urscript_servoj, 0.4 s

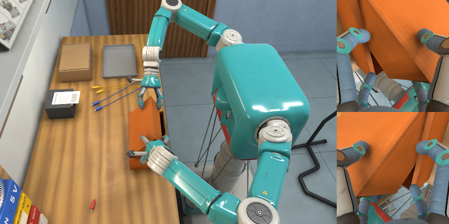R joints 98 61 -87 117 -70 33 22, 431 -41 125, 12 69 -71, -66 -48 -58, 84, tips 0 -49 123, 49 0 123, 0 48 123, -48 0 123. L joints 85 80 -78 116 -50 46 -10, 433 170 127, 7 -70 -71, 63 -52 57, 85, tips 0 50 123, 48 0 123, 0 -48 123, -49 0 123. Torso joints 377. Base. Camera 474 725 958, -11 -65 -75, -99 12 3
servoj([1.7087, 1.0655, -1.5240, 2.0368, -1.2267, 0.5783, 0.3891]) # right
rq_move(85) # right
set_thumb([0.000, -0.049, 0.123]) # right
set_index([0.049, 0.000, 0.123]) # right
set_middle([0.000, 0.048, 0.123]) # right
set_ring([-0.048, 0.000, 0.123]) # right
servoj([1.4868, 1.3921, -1.3628, 2.0161, -0.8803, 0.8090, -0.1741]) # left
rq_move(84) # left
set_thumb([0.000, 0.050, 0.123]) # left
set_index([0.048, 0.000, 0.123]) # left
set_middle([0.000, -0.048, 0.123]) # left
set_ring([-0.049, 0.000, 0.123]) # left
set_torso([0.377])
set_base([0.000, 0.000, 0.0000])

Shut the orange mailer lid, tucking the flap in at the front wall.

servoj([1.8347, 1.0378, -1.6522, 2.1174, -1.5302, 0.5607, 0.6541]) # right
rq_move(86) # right
set_ring([-0.043, 0.000, 0.123]) # right
servoj([1.5582, 1.4196, -1.4405, 2.1402, -1.1436, 0.7242, 0.0026]) # left
rq_move(88) # left
set_thumb([0.000, 0.047, 0.122]) # left
set_ring([-0.048, 0.000, 0.123]) # left
set_base([0.000, 0.000, -0.0001])
